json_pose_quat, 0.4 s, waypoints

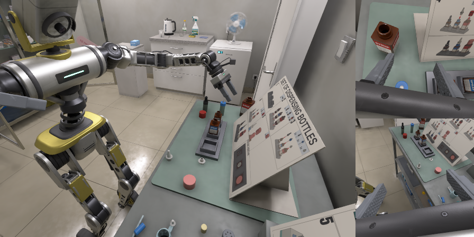R 281 -205 343, 34 78 -52, 93 -20 31, 110. L 567 448 139, 67 -6 -74, -8 -100 0, 72. Camera 700 -344 525, -39 73 -56, 88 47 0
{"right": {"position": [0.281, -0.205, 0.343], "rotation": [0.186, -0.630, -0.605, -0.451], "gripper": 0.110}, "left": {"position": [0.567, 0.448, 0.139], "rotation": [0.017, 0.931, -0.037, 0.362], "gripper": 0.072}}

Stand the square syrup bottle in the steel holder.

{"right": {"rotation": [0.186, -0.630, -0.604, -0.451]}, "left": {"position": [0.611, 0.524, 0.128], "rotation": [0.046, 0.915, -0.108, 0.387]}}
